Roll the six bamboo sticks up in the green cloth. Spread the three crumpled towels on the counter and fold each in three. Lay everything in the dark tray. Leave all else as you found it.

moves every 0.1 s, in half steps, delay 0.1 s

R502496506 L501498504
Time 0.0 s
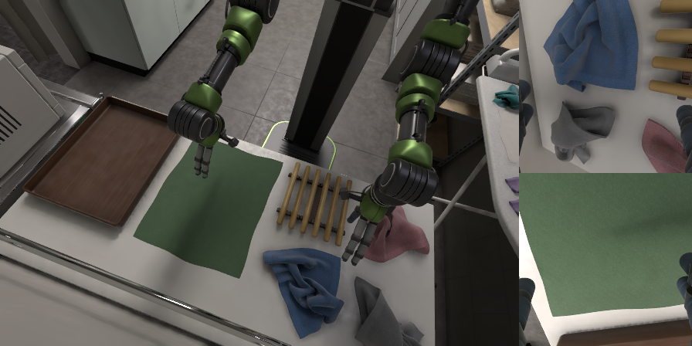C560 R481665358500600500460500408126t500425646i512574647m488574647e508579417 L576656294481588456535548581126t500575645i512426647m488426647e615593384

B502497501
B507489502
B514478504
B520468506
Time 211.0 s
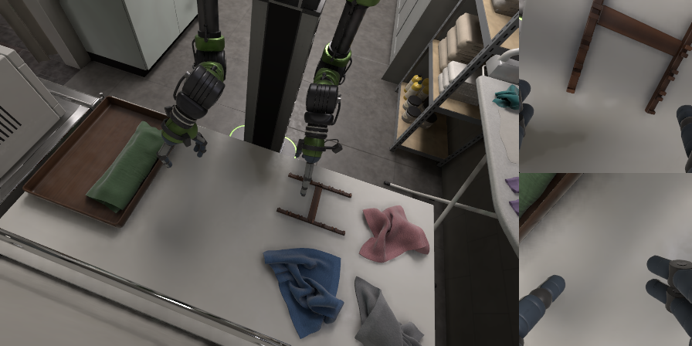C560 R459659351493600495583509555073t500454646i512545647m488544646e474648438 L551669348498599486493486401126t500575645i512426647m488426646e582652448

R429500514497534505500
R418500518497538505500
R412502519498540507500
R408502520498540507500
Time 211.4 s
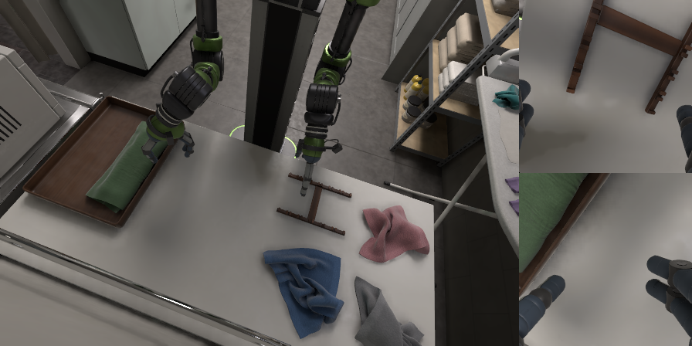C560 R447659353490599495592511538073t500454646i512545647m488544646e471647437 L551669348498599486493486401126t500575645i512426647m488426646e582652448

R404504521498540509500
R400506522498540509500
R396508523498540509500
R395510524499540511500
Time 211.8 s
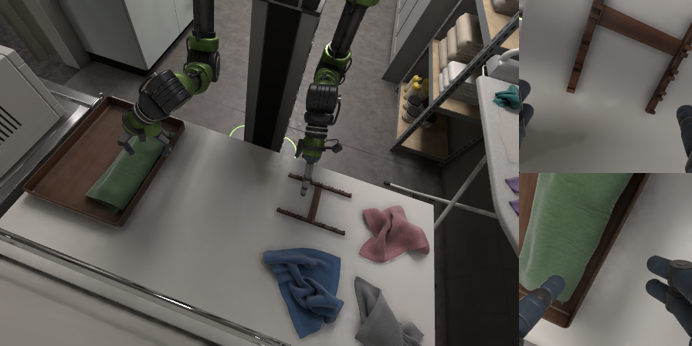C560 R430660356484599497598516515073t500454646i512545647m488544646e466647436 L551669348498599486493486401126t500575645i512426647m488426646e582652448

R393516524499540513500
R393522526501538512500
R393528526501536512500
R397532525501534512500
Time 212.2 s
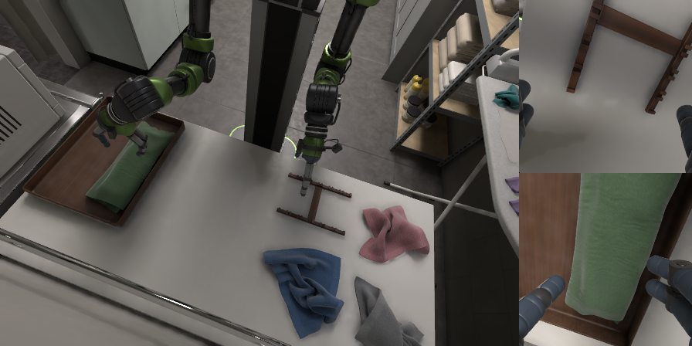C560 R408664361477597503597523488073t500454646i512545647m488544646e461646434 L551669348498599486493486401126t500575645i512426647m488426646e582652448

R405532523503532512500
R417530522503528512500
R437522519503520510500
R458514513502514506500
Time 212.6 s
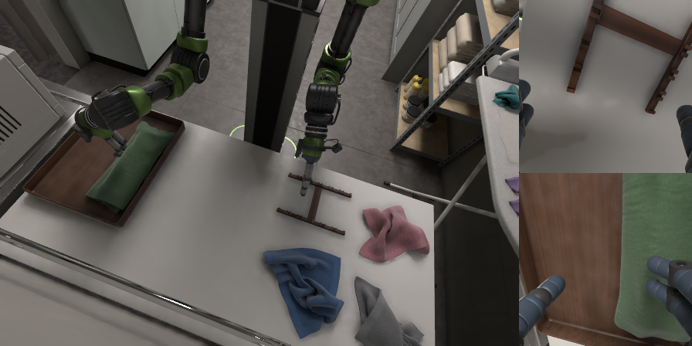C560 R394669364473596508592529473073t500454646i512545647m488544646e456644432 L551669348498599486493486401126t500575645i512426647m488426646e582652448

R479506508
hold
hold
R501498502499500502500
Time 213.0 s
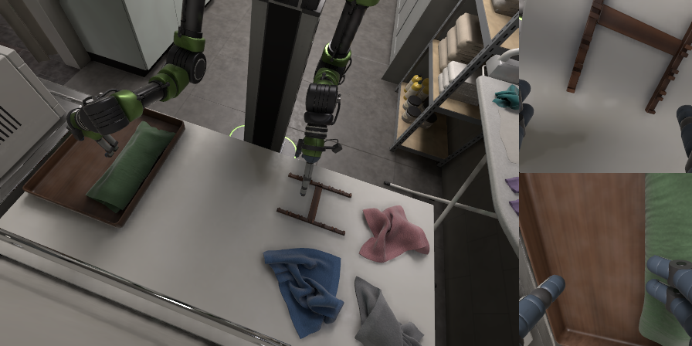C560 R390671365471595510590530469073t500454646i512545647m488544646e455643431 L551669348498599486493486401126t500575645i512426647m488426646e582652448

hold
hold
R501502502499500498500
R499508502
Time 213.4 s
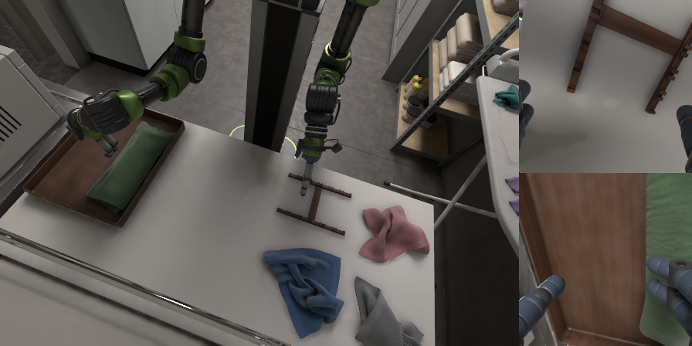C560 R390671365471595510590531469073t500454646i512545647m488544646e455644432 L551669348498599486493486401126t500575645i512426647m488426646e582652448

R497518503498500494500
R495526503498500492500
R495536503497500490500
R495542503498500492500
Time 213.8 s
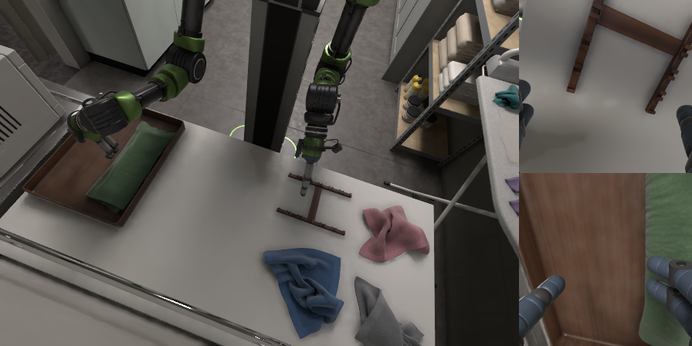C560 R389676366476597509591526469073t500454646i512545647m488544646e455644432 L551669348498599486493486401126t500575645i512426647m488426646e582652448

R499542502497500495500
R502536501
R506526500
R508516500
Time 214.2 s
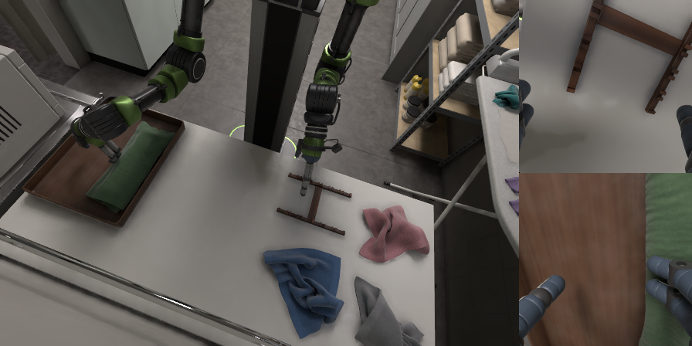C560 R389682365477597508592524468073t500454646i512544647m488544646e455644433 L551669348498599486493486401126t500575645i512426647m488426646e582652448

R508504500
R510498499i500503500m500502501
R514492496
R517488495i500505500m500503501
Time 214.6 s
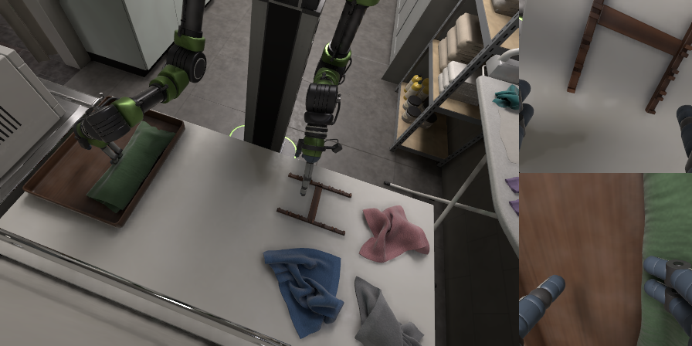C560 R391682365477597507592524468072t500454646i512543646m488543647e455644433 L551669348498599486493486401126t500575645i512426647m488426646e582652448

R519482495m500503500
R520480497m500503500
R520480497i500501500m500502500
R519482495i500499500m500500499
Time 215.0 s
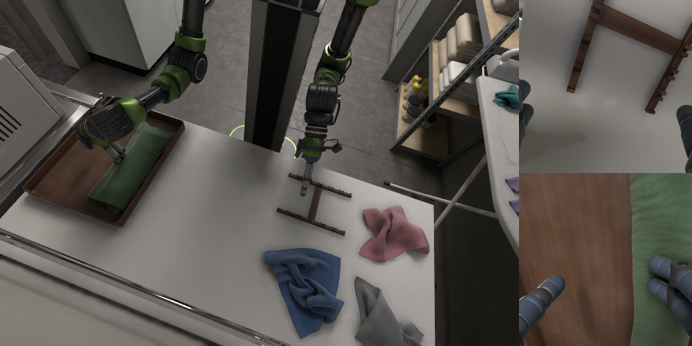C560 R394679364477597507592524468075t500454646i512546646m488546647e456644433 L551669348498599486493486401126t500575645i512426647m488426646e582652448

R521488494m500499500
R523492494
R525496493
R525498493
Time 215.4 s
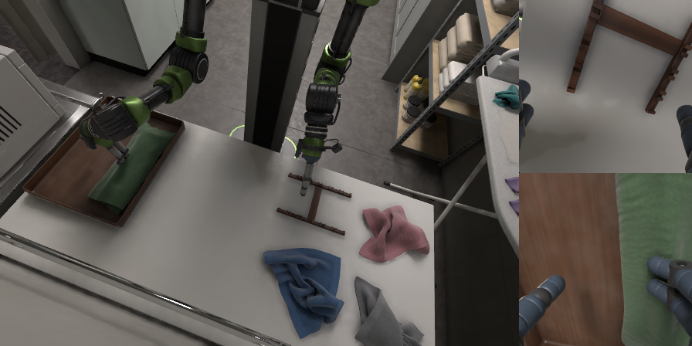C560 R397677363477597507592524469073t500454646i512544646m488545647e457644432 L551669348498599486493486401126t500575645i512426647m488426646e582652448

R525498493
R525498493
R525498493
R525500493m500502500
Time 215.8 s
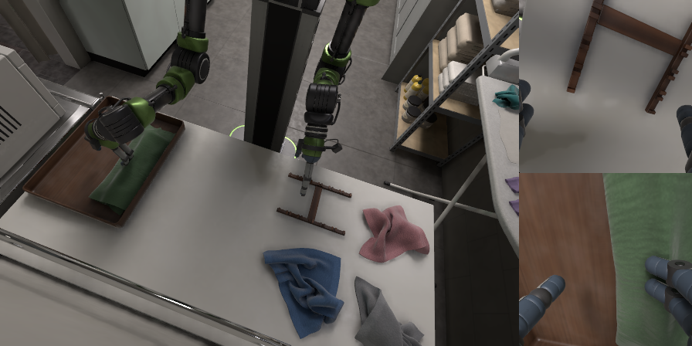C560 R402677361477597507592524468072t500454646i512543646m488543647e459644432 L551669348498599486493486401126t500575645i512426647m488426646e582652448

R523502494i500503501
R517500495
R510494499i500501500
R506486500
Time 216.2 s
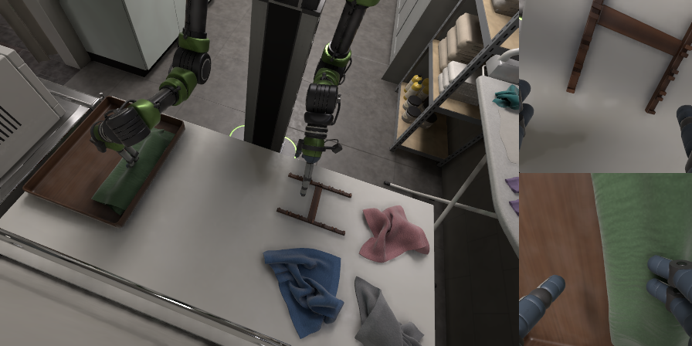C560 R405677360477597508592524469074t500454646i512546647m488545647e460644431 L551669348498599486493486401126t500575645i512426647m488426646e582652448

R506472500
R508462498
R514450496499500498500
R519444495
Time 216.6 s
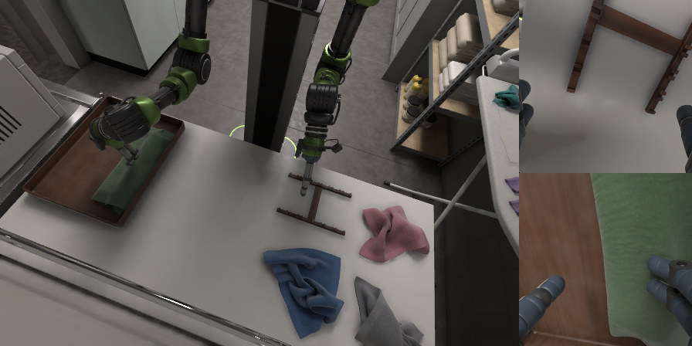C560 R406671360477597507592524469074t500454646i512545647m488545647e460644430 L551669348498599486493486401126t500575645i512426647m488426646e582652448

R522444496499500496500
R522452496499500496500
R518466497499500496500
R514478498499500496500
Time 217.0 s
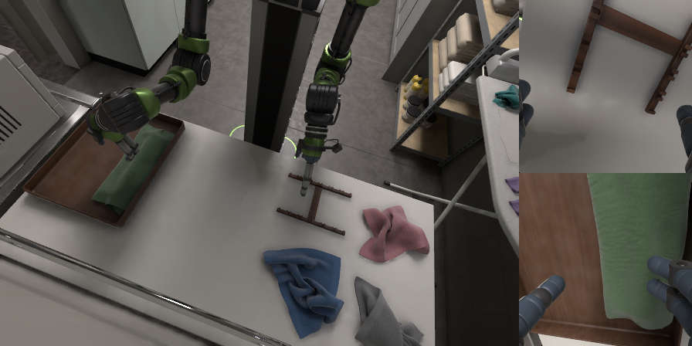C560 R410663358480598507592521468074t500454646i512545647m488545647e460642427 L551669348498599486493486401126t500575645i512426647m488426646e582652448

R506488498
hold
hold
R501498502
